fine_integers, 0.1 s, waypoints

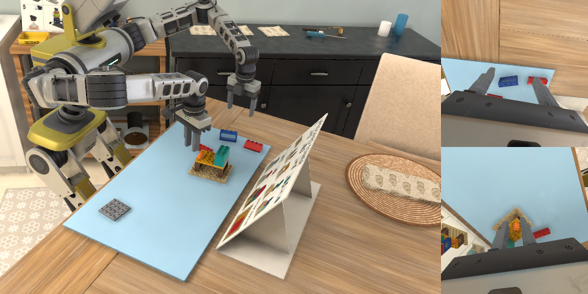R 416 -49 130, 0 0 -100, -90 44 0, 25. L 477 259 116, 0 0 -100, 98 -19 0, 80. Base. Camera 796 -969 835, -24 78 -58, 93 35 8
41625,-4901,13033,-16671,26615,-49,2452,47664,25924,11631,-24183,-20012,-29,7988,0,0,0

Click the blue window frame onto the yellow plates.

40309,-7344,12367,-16416,26787,-10,6452,47348,24649,11233,-23387,-20955,-35,7988,-4,-2,4
